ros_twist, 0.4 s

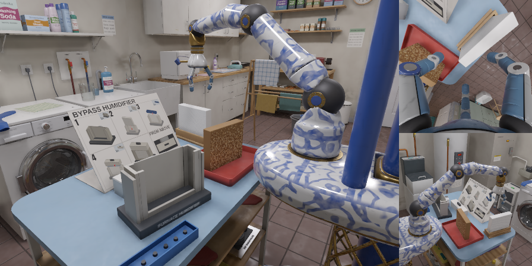R 617 -143 1108, -1 1 -100, 12 -99 -1, 90, tips 0 -53 146, 46 27 147, -46 27 147. Base. Camera -58 785 1294, 55 -76 -34, -81 -58 -1

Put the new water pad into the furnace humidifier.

twist: {linear: {x: 0.095, y: -0.078, z: -0.068}, angular: {x: -0.01, y: -0.02, z: -0.54}}
gripper: {position: 0.091}
thumb: {thumb_x: 0.000, thumb_y: 0.000, thumb_z: 0.000}
index: {index_x: 0.000, index_y: 0.000, index_z: 0.000}
middle: {middle_x: 0.000, middle_y: 0.000, middle_z: 0.000}
cmd_vel: {linear: {x: 0.000, y: 0.000}, angular: {z: 0.000}}
